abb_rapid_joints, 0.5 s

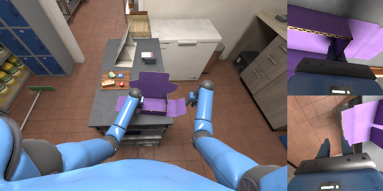R joints 11 23 77 7 -101 -11, 561 -285 64, 0 13 -99, -1 99 13, 36. L joints -16 13 83 -3 -82 16, 553 95 22, 25 -1 -97, -1 100 -1, 7. Torso joints 804. Base. Camera 97 6 837, 55 6 -83, 10 -99 0
T_ROB_R: MoveAbsJ [11.5,22.6,77.3,7.5,-101.3,-10.6], vmax, fine, tool0;
T_ROB_R: g_MoveTo 36.5;
T_ROB_L: MoveAbsJ [-15.7,12.5,83.4,-3.4,-81.8,16.3], vmax, fine, tool0;
T_ROB_L: g_MoveTo 6.8;
Set_torso [803.6];
Set_base [0.0,0.0,0.0];

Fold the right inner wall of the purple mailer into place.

T_ROB_R: MoveAbsJ [9.3,22.4,68.3,10.5,-92.6,-9.5], vmax, fine, tool0;
T_ROB_R: g_MoveTo 38.3;
T_ROB_L: MoveAbsJ [-16.0,13.0,81.7,-4.2,-80.7,17.0], vmax, fine, tool0;
T_ROB_L: g_MoveTo 0.0;
Set_base [0.0,0.1,0.0];
